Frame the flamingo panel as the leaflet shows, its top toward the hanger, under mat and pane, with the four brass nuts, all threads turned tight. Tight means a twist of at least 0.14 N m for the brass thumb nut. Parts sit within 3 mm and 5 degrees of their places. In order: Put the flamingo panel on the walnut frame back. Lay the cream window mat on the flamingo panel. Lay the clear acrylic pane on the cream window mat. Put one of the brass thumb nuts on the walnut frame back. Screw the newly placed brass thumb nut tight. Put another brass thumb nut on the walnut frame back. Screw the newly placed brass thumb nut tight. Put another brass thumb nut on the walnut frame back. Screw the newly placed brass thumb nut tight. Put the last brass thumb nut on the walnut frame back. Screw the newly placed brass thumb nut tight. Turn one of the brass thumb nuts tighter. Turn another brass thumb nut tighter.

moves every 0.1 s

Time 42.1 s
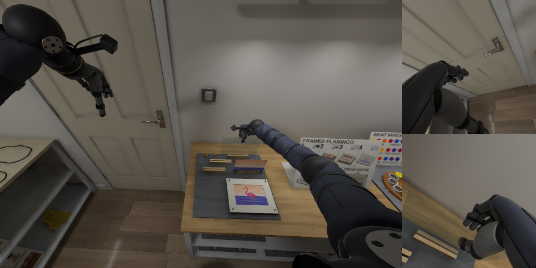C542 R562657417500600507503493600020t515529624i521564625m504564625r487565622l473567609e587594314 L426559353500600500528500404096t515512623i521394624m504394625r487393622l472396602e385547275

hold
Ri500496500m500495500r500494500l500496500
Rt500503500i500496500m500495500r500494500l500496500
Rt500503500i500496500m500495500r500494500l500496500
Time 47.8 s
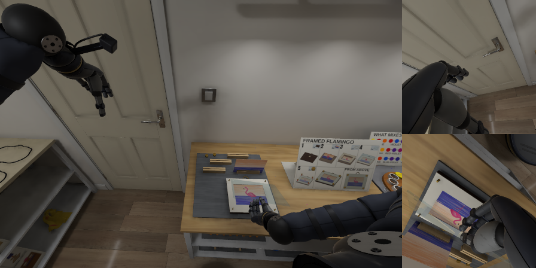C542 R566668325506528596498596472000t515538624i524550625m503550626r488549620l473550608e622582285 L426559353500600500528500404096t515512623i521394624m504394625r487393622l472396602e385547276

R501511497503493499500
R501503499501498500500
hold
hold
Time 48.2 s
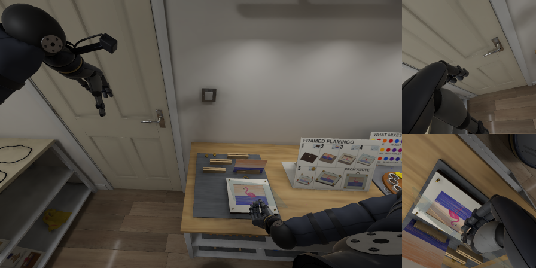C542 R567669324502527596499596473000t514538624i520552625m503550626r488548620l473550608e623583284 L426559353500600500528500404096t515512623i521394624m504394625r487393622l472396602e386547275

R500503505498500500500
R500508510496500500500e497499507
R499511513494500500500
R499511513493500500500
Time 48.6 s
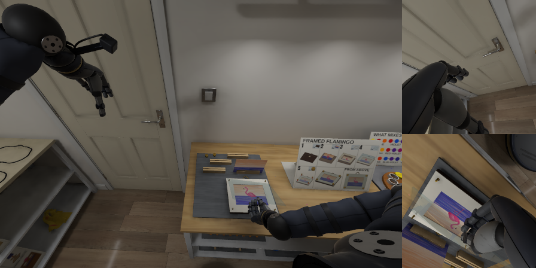C542 R566673329502533594500594467000t514539624i520552625m503551626r488548620l473550608e621583286 L426559353500600500528500404096t515512623i521394624m504394625r487393622l472396602e385547275

R500510511493500501500
R500508508495500501500
R500504504497500500500t503528487m502491495r501496498
hold
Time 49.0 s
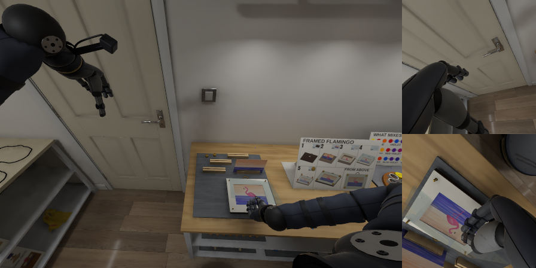C542 R566676331502540592499592460000t513539624i520552625m504551626r488550621l473550608e620583288 L426559353500600500528500404096t515512623i521394624m504394625r487393622l472396602e386547276

hold
hold
R502506502502498499500
R502511502503496498500
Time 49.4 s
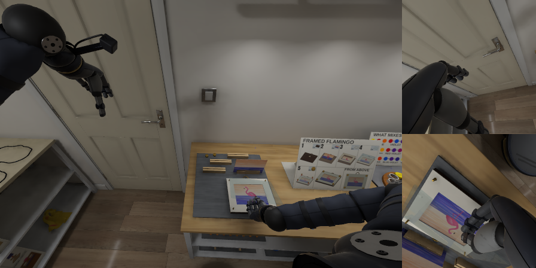C542 R566678332501538592501592462000t514539624i520552625m505551626r488550621l473550608e620583288 L426559353500600500528500404096t515512623i521394624m504394625r487393622l472396602e386547276

R502514500502496499500r501494497
R501515497
R501515496
R500513496
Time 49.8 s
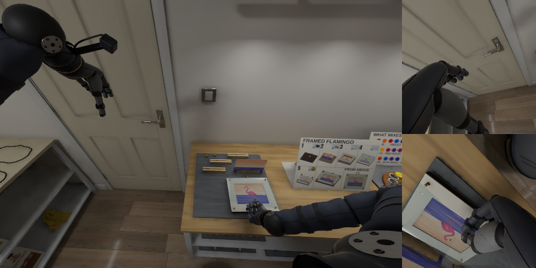C542 R567684330499537593503593463000t514539624i520552625m505551626r487550621l473550608e618587288 L426559353500600500528500404096t515512623i521394624m504394625r487393622l472396602e385547276

R500508498
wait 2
Rt504527487r502493496
Rt503521491i500490496m499493496r501494497
R500499500t501507498i500497499m500498499r500498499
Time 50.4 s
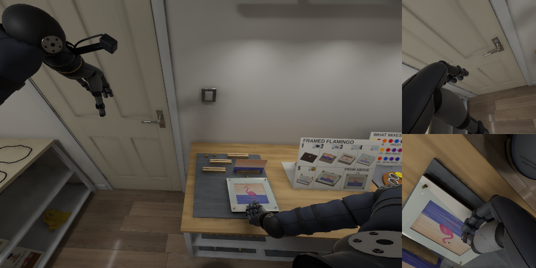C542 R567686330499537593503593463000t514539624i521552625m505551626r488550621l473550608e618589288 L426559353500600500528500404096t515512623i521394624m504394625r487393622l472396602e386547276

R500497500t500499500i500501500m501501500r499501500l500501500
R500498499t500498500i499502500m501502500r500502500l500502500
R500499497t500497500i499503500m501503500r500503500l500504500
R500500495t500496500i500504500m500504500r500504500l500505500
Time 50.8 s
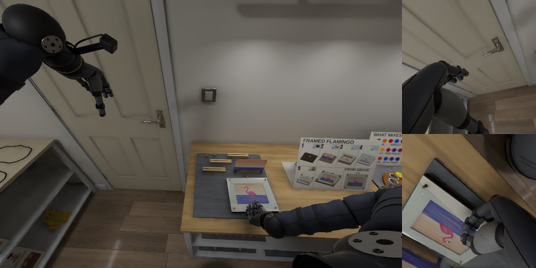C542 R567685329498537593503593463003t514537624i520555625m505554626r487553621l474552608e618588288 L426559353500600500528500404096t515512623i521394624m504394625r487393622l472396602e385547275

R500500494t500495500i500507499m500508499r500508500l499510501
R500500494t501497500i500505500m499506499r500507500l499509501
R500500495i500504500r500505500l499507500
Rm499501500
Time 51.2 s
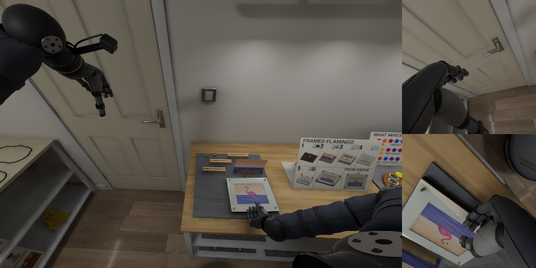C542 R567685327498537593503593463014t515532624i520562625m505561626r487561621l473562609e618588287 L426559353500600500528500404096t515512623i521394624m504394625r487393622l472396602e385547275

Ri501500500
hold
hold
R500500501502500500500i500499500
R500501502505500500500i500498500
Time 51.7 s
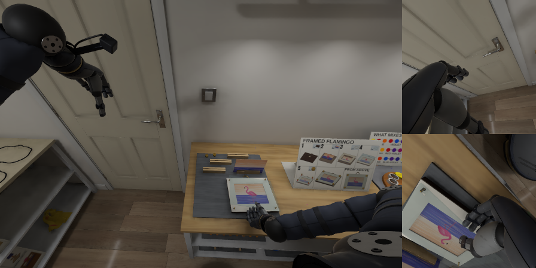C542 R567685327498536593503593464015t515532624i521563626m504562626r487561621l472564609e618589287 L426559353500600500528500404096t515512623i521394624m504394625r487393622l472396602e385547275

R501501503506500500500
R501501503507500500500
R501501503507500500500
R500501502505500500500
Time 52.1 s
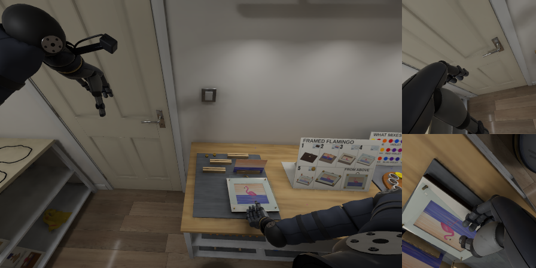C542 R567685329498527596502596473015t515532624i521562626m504562626r487561621l472564609e617591286 L426559353500600500528500404096t515512623i521394624m504394625r487393622l472396602e385547275

R500501502503500500500i500498499
hold
hold
Ri499499500
Rt500503500i499500500m500495499r500496500l500497500
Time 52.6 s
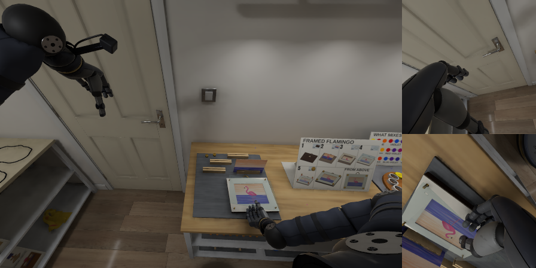C542 R567686329498524597502597476014t515532624i521561625m504562626r487561621l472564609e617592286 L426559353500600500528500404096t515512623i521394624m504394625r487393622l472396602e385547275

Ri500501500l500496500
Rt500503501m500495500r500495500l500496500
Rt500503500m500501500r500495500l500496500
Rt500504500r500495500l500496500
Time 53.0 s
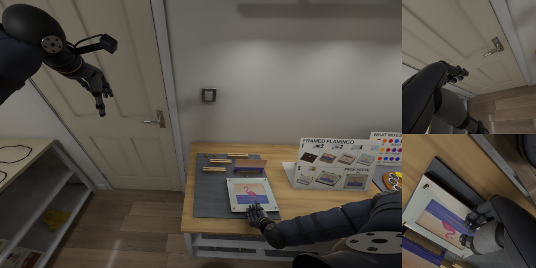C542 R567686329498525597503597476009t515536624i521562625m504558626r487556622l472559609e617592286 L426559353500600500528500404096t515512623i521394624m504394625r487393622l472396602e385547275

Rt500505500r500497500l500496500
Rr501501500l500496500
Rt500504500
Rt500503499i500498500m500498500r500501500l500502500
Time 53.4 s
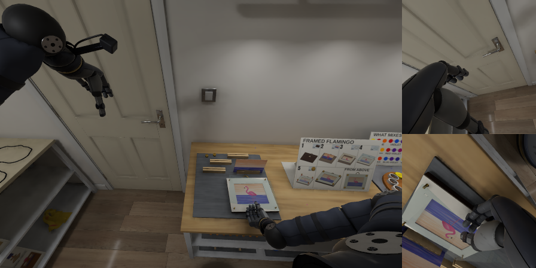C542 R567686329498524597503597476005t515541624i521562625m504560625r488556622l472554609e617592286 L426559353500600500528500404096t515512623i521394624m504394625r487393622l472396602e385547275

Rt501512495i499493498m500495498r500497499
Rt502521490i499488496m500493497r500496498
Rt503527486i499486494m500491496r501495498
Rt503525487i500487495r501495498
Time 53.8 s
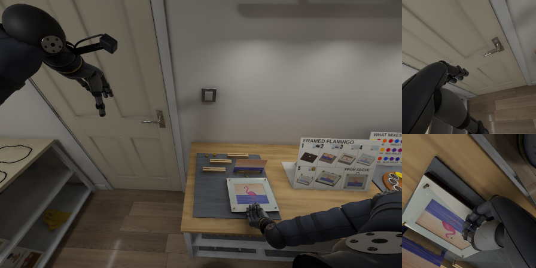C542 R567686329498525597503597476000t516546623i520559624m504557625r487556622l472557609e617592286 L426559353500600500528500404096t515512623i521394624m504394625r487393622l472396602e385547275

hold
hold
R500495498
R500490498
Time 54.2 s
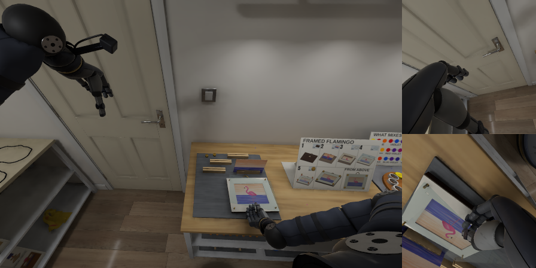C542 R567685329498525597503597475000t516546623i521559624m504557625r488556622l472557609e617592286 L426559353500600500528500404096t515512623i521394624m504394625r487393622l472396602e385547275

R500486498
R500484498
R500484499
R500486500
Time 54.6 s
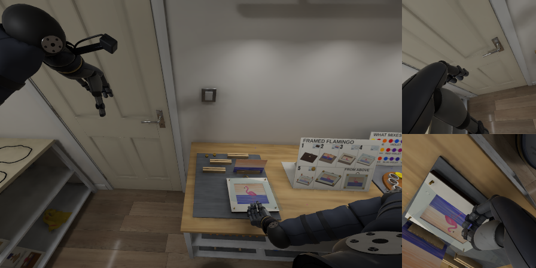C542 R567679328498525597503597475000t516545623i521559624m504557625r488555621l472557609e620588285 L426559353500600500528500404096t515512623i521394624m504394625r487393622l472396602e385547275

R500491500
hold
hold
hold
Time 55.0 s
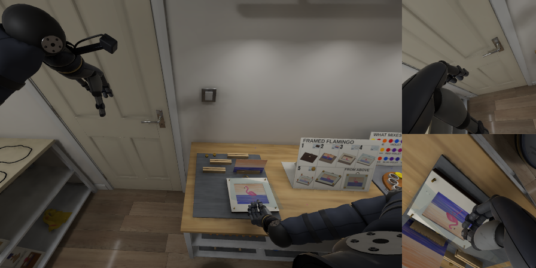C542 R567676328498525597503597475000t516545623i521559624m504557624r488554621l472557609e620586285 L426559353500600500528500404096t515512623i521394624m504394625r487393622l472396602e385547275

R500494500501499499500
R500487499500498497500
R500484499500498496500
R500487500500499497500
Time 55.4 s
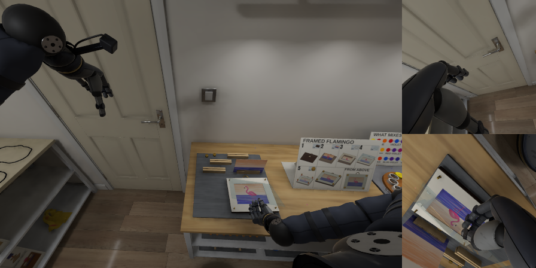C542 R567671328497525597507597475000t517545623i521559624m504556624r488553621l472557609e622584285 L426559353500600500528500404096t515512623i521394624m504394625r487393622l472396602e385547275

R500492500
R500497500500500499500
Rt501525487i499486495r500499500
hold
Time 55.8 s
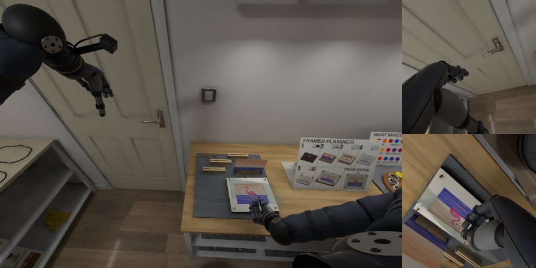C542 R567670328497526597508596475000t517545623i521559625m504556624r488553621l472557609e622583285 L426559353500600500528500404096t515512623i521394624m504394625r487393622l472396602e385547275

R500498500
R500494500501499500500
R500490501502498500500
R502491504503496499500
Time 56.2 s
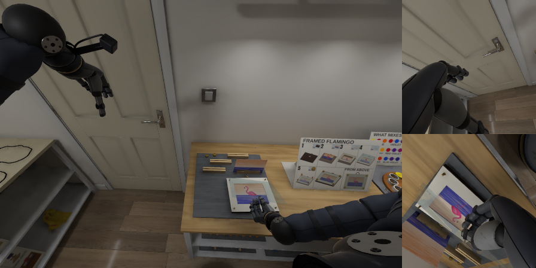C542 R567668328495524597509597476000t517545623i521559625m504556624r488553621l472557609e623582284 L426559353500600500528500404096t515512623i521394624m504394625r487393622l472396602e385547275

R504496507503495498500
R506502509503494498500
R506505510503494499500t500525487m501493497
R506506510503494499500
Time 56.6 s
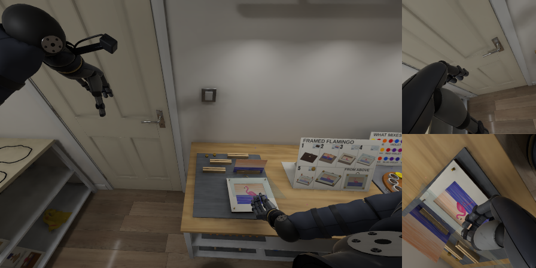C542 R569668333487520597513597481000t516545623i521559625m504556624r488553621l472557609e624580284 L426559353500600500528500404096t515512623i521394624m504394625r487393622l472396602e385547275

R505506508502495498500
R503503504501497499500
R500501502
hold
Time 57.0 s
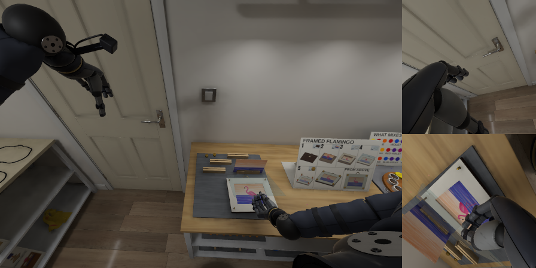C542 R570670335484520597515597483000t516545623i521559625m504557624r488553621l472557609e624579284 L426559353500600500528500404096t515512623i521394624m504394625r487393622l472396602e385547275

hold
R500505497504500500500
R500511493508500501500
R501515491510500501500
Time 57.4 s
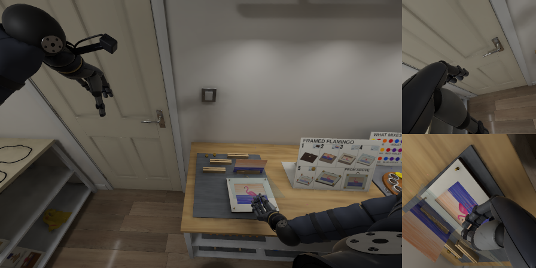C542 R570673333484513598514598490000t516545623i521559625m504557624r488553621l472557609e623583283 L426559353500600500528500404096t515512623i521394624m504394625r487393622l472396602e385547275

R501515492510500501500e491519501
R500513492509499501500
R499511494507499500500
R500507495504500500500
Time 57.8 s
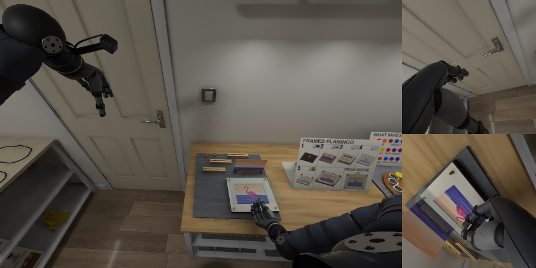C542 R570678330483501598514599501000t516544623i521559625m504557624r488553621l472557609e619590283 L426559353500600500528500404096t515512623i521394624m504394625r487393622l472396602e385547275

R500502498
hold
hold
R500502501
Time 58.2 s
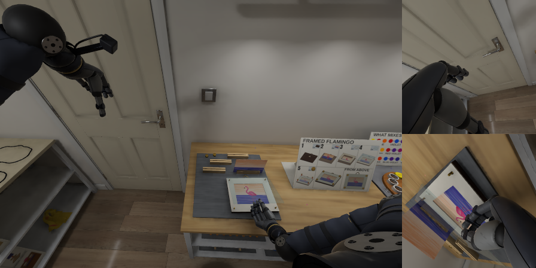C542 R570678330483501599513599502000t516544623i521559625m504557624r488553621l472557609e619591283 L426559353500600500528500404096t515512623i521394624m504394625r487393622l472396602e385547275

R501505501501500501500
R500506500t499525487i499486494r500499500
R500506499
R500505500
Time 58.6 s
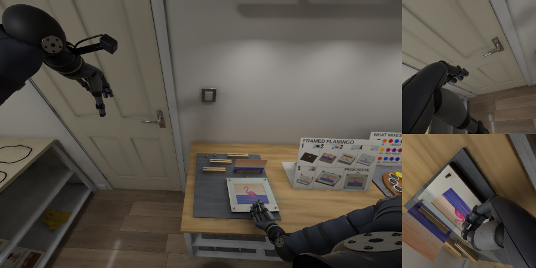C542 R570681330483500599512599502000t516544623i521558624m504556624r488553622l472557609e618593283 L426559353500600500528500404096t515512623i521394624m504394625r487393622l472396602e385547275

R500505500
R500505500r500501500
R500504500
R500502500r500499500
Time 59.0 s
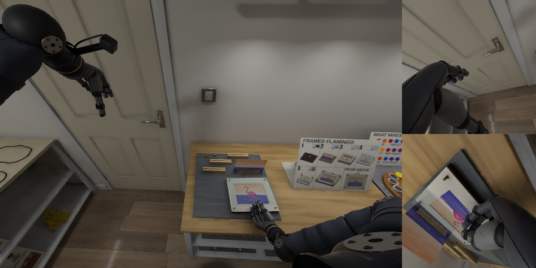C542 R570683330483500599512599502000t516545623i521558624m504556624r488554622l472557609e617594283 L426559353500600500528500404096t515512623i521394624m504394625r487393622l472396602e385547275

Rr500497499
hold
Rr500500499
hold
R499500499500501500500
Rm500494498r501498499
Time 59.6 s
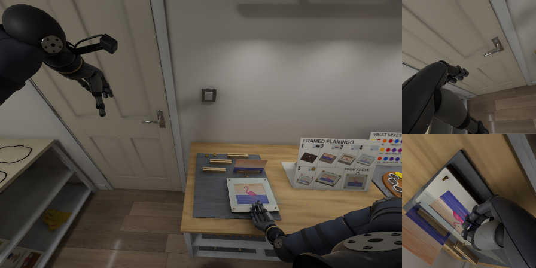C542 R570683330484500599512599502000t516544623i522558624m504557624r487555621l472557609e617595283 L426559353500600500528500404096t515512623i521394624m504394625r487393622l472396602e385547275

R500500498
hold
hold
R500500499m501493497r500499500
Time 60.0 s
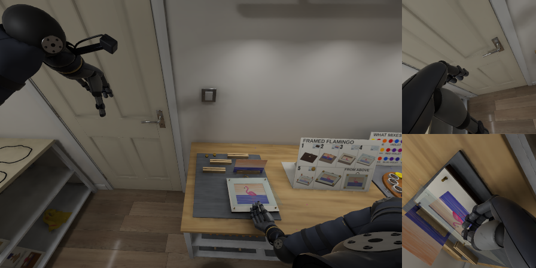C542 R570683329484500599512599502000t516545623i522558624m504557625r488554621l472557609e617595283 L426559353500600500528500404096t515512623i521394624m504394625r487393622l472396602e385547275

R500501500
R500502500
R500502500
R500502500500501500500
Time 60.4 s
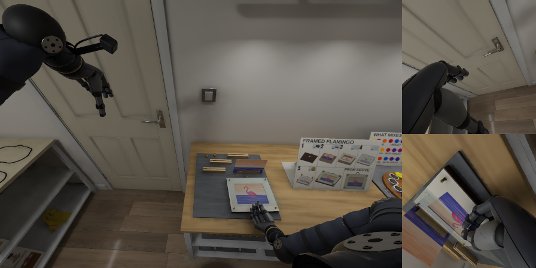C542 R570684329484500599512599502000t516545623i522558624m505557625r488554621l472557609e616595283 L426559353500600500528500404096t515512623i521394624m504394625r487393622l472396602e385547275

R500503500
R500503500
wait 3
Rt499513495i499493498m500497499
Rt500499500i500499500m500499500r500499500
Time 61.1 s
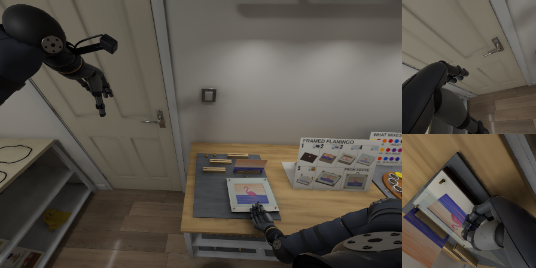C542 R570685330484500599512599502000t516544623i521558624m505557625r488554621l472557609e616596283 L426559353500600500528500404096t515512623i521394624m504394625r487393622l472396602e385547275

Rt500499500i500501500m500502500r500502500l500502500
Rt500498500i500503500m500503500r500503500l500503500
Rt500498500i500504500m500504500r500505500l500504500
hold
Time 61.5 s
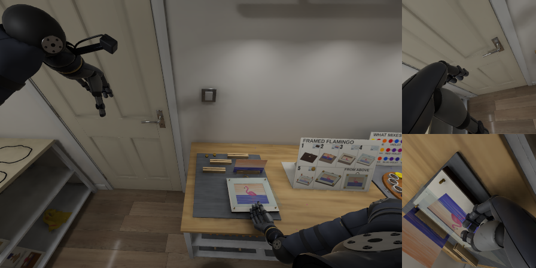C542 R570685330484500599512599502004t516541624i521562625m505560625r488557621l472560609e616596283 L426559353500600500528500404096t515512623i521394624m504394625r487393622l472396602e385547275

Rt500498500
hold
R499500500498501501500
R498500499495502502500
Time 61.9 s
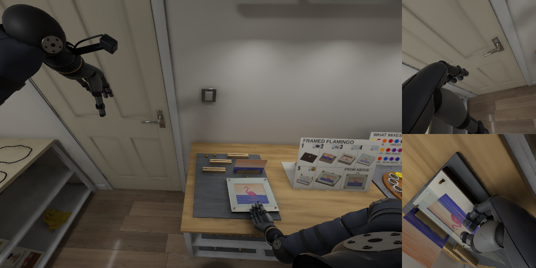C542 R570685329485501599512599501008t516540624i521564625m505561625r488559621l472561609e616596283 L426559353500600500528500404096t515512623i521394624m504394625r487393622l472396602e385547275

R498499499492503502500
R498499499491504502500i501499499
R498499499491504502500
R498500498490504503500
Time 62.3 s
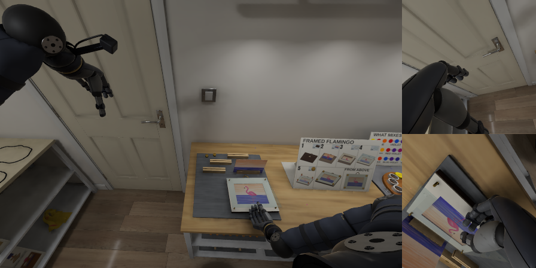C542 R570686329490513599508599488008t516540624i522563624m505561625r488559621l472561609e617593284 L426559353500600500528500404096t515512623i521394624m504394625r487393622l472396602e385547275

R498499499490505503500
R498499499491505502500i499500501r500499500
R498500499491504502500i499498501
R498500499490504503500i499496500
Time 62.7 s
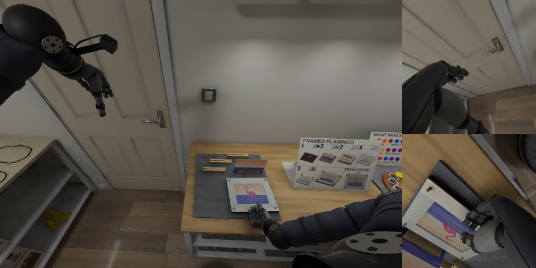C542 R569686328496527596504596473007t516540624i522563625m505561625r488560622l472561609e618590285 L426559353500600500528500404096t515512623i521394624m504394625r487393622l472396602e385547275

R498502498491503502500i500495500m500499500r500498499
R499505498492502501500
R500507497493501500500m500499500
R500508496493500500500
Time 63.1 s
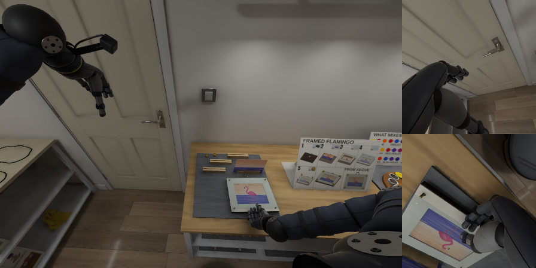C542 R569689327499539592501592461005t516540624i522558625m505560625r488559621l472561609e618589287 L426559353500600500528500404096t515512623i521394624m504394625r487393622l472396602e385547275

R500507496493500500500
R500505496492500500500
R500503496493500500500i500499499
R500503496496500500500
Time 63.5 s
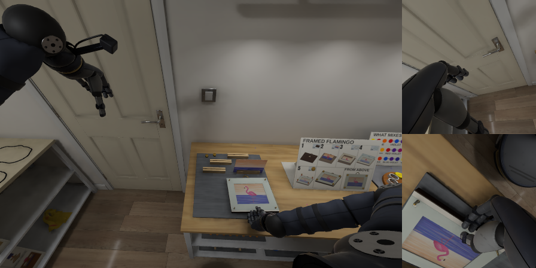C542 R569691325498548587501587452005t516540624i522558625m505560625r488558621l472561609e618588288 L426559353500600500528500404096t515512623i521394624m504394625r487393622l472396602e385547275

R500503494498500500500
R500502493t499496500i500501500r500503501l500502500
R500499491499500500500
R501494490t500497500
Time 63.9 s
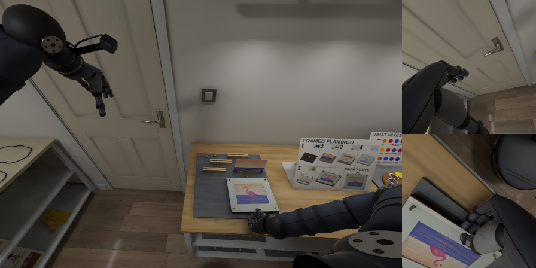C542 R569692323498550586501586450007t515537624i522558624m505560625r488560622l473563609e618588288 L426559353500600500528500404096t515512623i521394624m504394625r487393622l472396602e385547275

R501491489498500500500t500497500i500502501m500501500r500501500
R500489489497500500500m499501500r500501500
R500491493t500498500i499502501
R500496497l500501500
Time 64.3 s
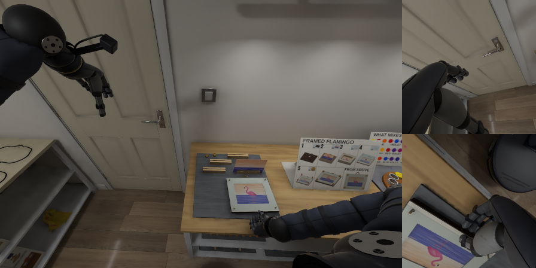C542 R569688318498553585501585447012t515534624i521560625m504561625r488561622l473563609e620585287 L426559353500600500528500404096t515512623i521394624m504394625r487393622l472396602e385547276

R500499499
Ri500501500
hold
R499497503497500500500
R497492509492500500500
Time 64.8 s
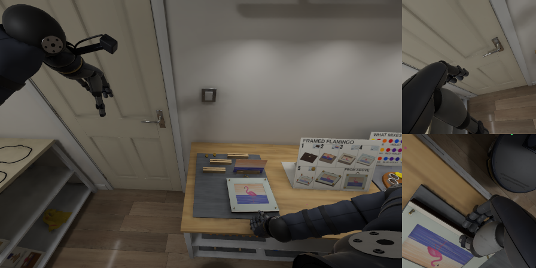C542 R569688319499554584501584446013t515533624i521561625m504561625r488562622l473564609e620584287 L426559353500600500528500404096t515512623i521394624m504394625r487393622l472396602e385547276

R495489515488500499500
R493490519486500499500
R491493522487500500500
R491498523489500500500
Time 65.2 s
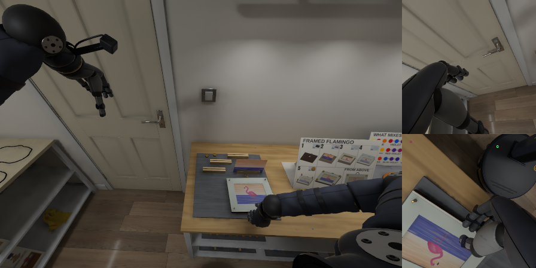C542 R566684326499569572501572431013t515533624i521561625m504561625r488562622l473564609e619581292 L426559353500600500528500404096t515512623i521394624m504394625r487393622l472396602e385547275

R492502521491500500500
R493505518493500500500
R495506513495501500500
R498506506
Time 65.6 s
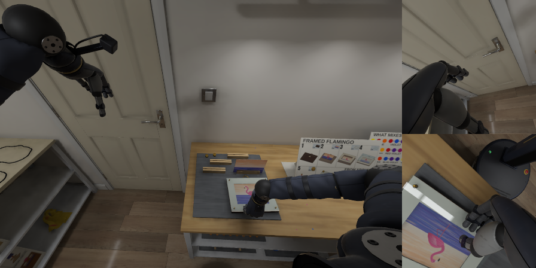C542 R563686333499577564501564423013t515533624i521561625m504561625r488562622l473564609e614582298 L426559353500600500528500404096t515512623i521394624m504394625r487393622l472396602e385547275

R500505501
R501505499
R502504499t500499501m500502501
Rm500504502
